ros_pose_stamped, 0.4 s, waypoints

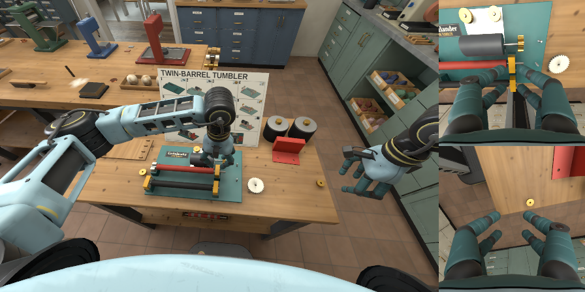R 326 -342 175, 0 0 -100, 98 -21 0, 35, tips 19 -26 131, 19 26 131, -19 26 131, -19 -26 131. L 390 30 131, -1 2 -100, -6 -100 -2, 19, tips 18 18 131, 19 -18 131, -19 -17 131, -19 17 131. Base. Camera 126 4 582, 58 5 -81, 8 -100 0
right_pose: {position: {x: 0.3258, y: -0.3421, z: 0.1749}, orientation: {x: -0.779, y: -0.627, z: -0.001, w: 0.000}}
right_gripper: {position: 0.0350}
right_thumb: {thumb_x: 0.0186, thumb_y: -0.0255, thumb_z: 0.1306}
right_index: {index_x: 0.0186, index_y: 0.0257, index_z: 0.1310}
right_middle: {middle_x: -0.0186, middle_y: 0.0257, middle_z: 0.1314}
right_ring: {ring_x: -0.0186, ring_y: -0.0260, ring_z: 0.1314}
left_pose: {position: {x: 0.3896, y: 0.0303, z: 0.1312}, orientation: {x: -0.999, y: 0.031, z: 0.006, w: 0.012}}
left_gripper: {position: 0.0191}
left_thumb: {thumb_x: 0.0185, thumb_y: 0.0175, thumb_z: 0.1311}
left_index: {index_x: 0.0186, index_y: -0.0178, index_z: 0.1312}
left_middle: {middle_x: -0.0186, middle_y: -0.0172, middle_z: 0.1310}
left_ring: {ring_x: -0.0186, ring_y: 0.0173, ring_z: 0.1311}
base: {forward: 0.0000, left: 0.0000, turn_left: 0.000}

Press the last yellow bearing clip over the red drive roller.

right_pose: {position: {x: 0.3247, y: -0.3448, z: 0.1744}, orientation: {x: -0.779, y: -0.627, z: -0.002, w: 0.001}}
right_gripper: {position: 0.0349}
right_thumb: {thumb_x: 0.0185, thumb_y: -0.0255, thumb_z: 0.1306}
right_index: {index_x: 0.0186, index_y: 0.0256, index_z: 0.1310}
right_middle: {middle_x: -0.0186, middle_y: 0.0255, middle_z: 0.1314}
right_ring: {ring_x: -0.0186, ring_y: -0.0261, ring_z: 0.1313}
left_pose: {position: {x: 0.3886, y: 0.0277, z: 0.1317}, orientation: {x: -0.999, y: 0.031, z: 0.005, w: 0.013}}
left_thumb: {thumb_x: 0.0185, thumb_y: 0.0178, thumb_z: 0.1312}
left_index: {index_x: 0.0186, index_y: -0.0177, index_z: 0.1313}
left_middle: {middle_x: -0.0186, middle_y: -0.0173, middle_z: 0.1309}
left_ring: {ring_x: -0.0186, ring_y: 0.0173, ring_z: 0.1314}
base: {forward: 0.0083, left: 0.0242, turn_left: -0.003}
